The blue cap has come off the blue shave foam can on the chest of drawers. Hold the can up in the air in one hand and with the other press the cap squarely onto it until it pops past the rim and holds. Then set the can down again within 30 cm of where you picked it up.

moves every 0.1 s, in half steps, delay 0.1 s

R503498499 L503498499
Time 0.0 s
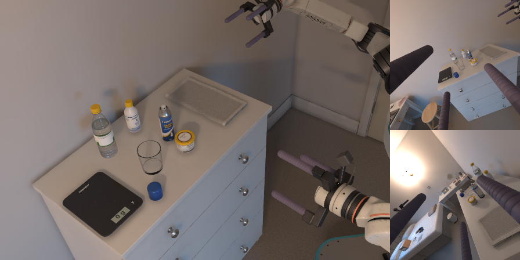C543 R519698582428507431430492571116e651737613 L533691417430507571571521567116e655709316

R499502494498502499500 L495504504498498499500
R489508488494506494500 L485514512497496498500
R484514485494508491500 L478518517497494498500
R485514483494508491500 L478518517495494497500
R486514484491508492500 L479518515495494497500
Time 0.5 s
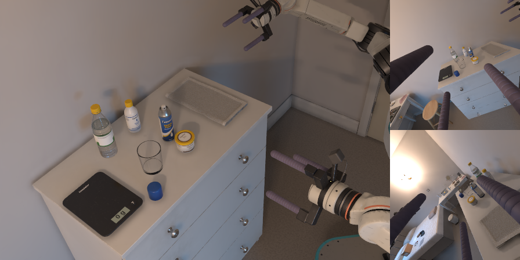C543 R515700579425508434434499575116e652737613 L528695421428511569569522569116e650702315

R488512485493508493500 L480518516497494498500
R488512485494508491500 L480518516497494498500
R486512484494508491500 L478518517495492497500
R485514483493508493500 L475520517495492497500e456474505
R485516483492508490500 L474520519495492497500e454480506
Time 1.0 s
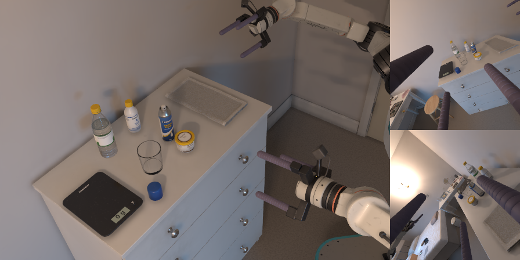C543 R511705575421510439440510579116e652736613 L522700426424516564565523572116e639694316

R483516482492508490500 L474522519496492495500e454482506
R482514479492510490500 L474522519495492497500e448484512
R476524475490514486500 L464532527492490495500
R468532468486516481494 L450540537490486494494
R465534469484516480500 L445542541490486494500
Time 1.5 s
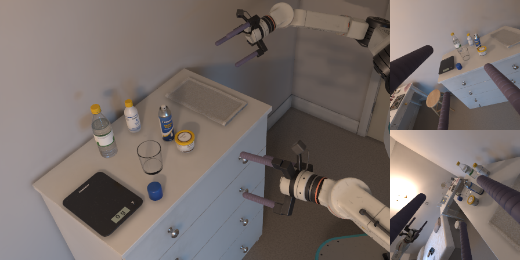C543 R504711568416515447452525584116e650729616 L511709433420524555560524576116e621688320

R468532472485516483500 L451540535492488495500
R472528473486516484496 L459536531492488495500
R478522472488514485500 L465532530492488495495
R479520473489512488500 L466528528492490495500
R477522476489512488496e469480508 L464530527492490495496
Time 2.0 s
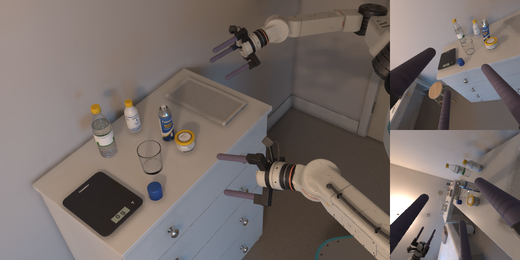C543 R496720561413522456468542585106e644718619 L498719442416532544553527580105e600683330

R477524476488512485500e459490505 L462532526493488496500
R476526475486514484500e457494504 L461534527493488496500
R474526474488514485495e453492503 L461532527492490495495
R472526473486514484500e448486503 L459534531490488494500
R472530470485516483500e444476502 L455538533490488494500
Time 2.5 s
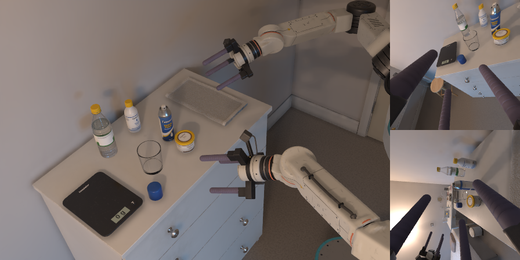C543 R488728554412530464485555582097e632716620 L486729451414540532546531583096e583680344

R469530471485516483496e438460501 L452540534492488495496
R471530472487516483500e437442498 L455538530492488495500
R473524476486516484500 L458534528492488495500
R475524477486516484496 L458534528492488495496
R471530472486516481500e425408481 L453540529491486492500
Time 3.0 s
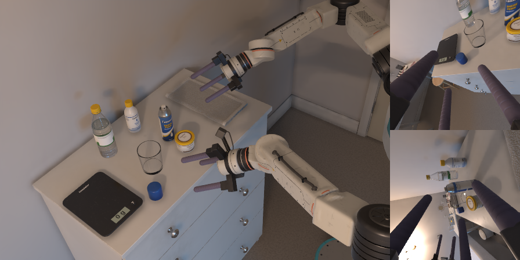C543 R478737546413541474509567574089e616699619 L471741460414548517537536585088e569679363

R465534469484516480496e417420471 L447542531491486492496
R461538468482518479500e412434463 L443546530490486494500
R461536473484518480500 L442544525490486494500
R469528478486514484500 L455534514492490495500
R480514487490510489500 L472520503495494497500
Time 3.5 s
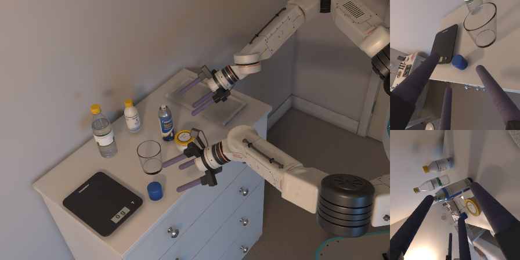C543 R468747540417552479530573562085e596683610 L457753467416555504530541586084e559683385

R494502494 L489506498498496499500
L499498497
hold
hold
hold
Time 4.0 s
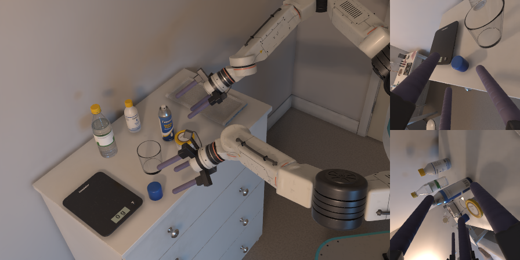C543 R467747539418553480533573560085e594682609 L455754467417555502529541586084e558684388

hold
L503496495
R504496498
hold
R504496498
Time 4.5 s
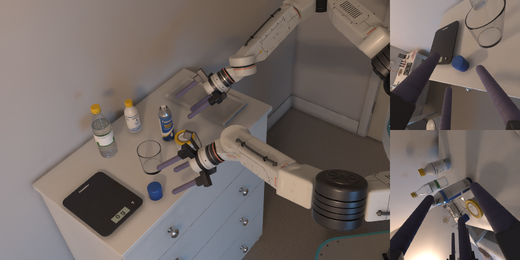C543 R467747539418553480533573560085e594682609 L455754466417555502529541586084e559684387

hold
hold
R495502497 L497500498
R483510494 L489506498
R463522488 L474518500
R442536487 L457530501
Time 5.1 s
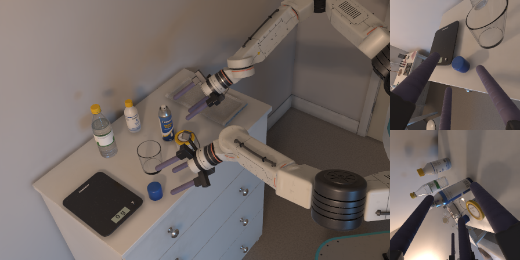C543 R463750538418553480533573560085e589682606 L452755467417555502529542586084e558687389

R430544484 L448534500498500499500
R428546483499500502500 L448534500
R440538483 L457528501
R455528485 L469520500
R470514491 L484510499
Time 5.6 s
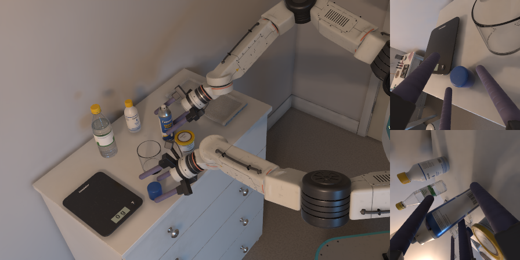C543 R445762533418553480533573560085e573686595 L438765467417556501529542586084e555696397

R484508495 L491504499501500503500
R495502497
L501498498
hold
R503498499500500500471 L502496497500500500465
R501498498 L502498497
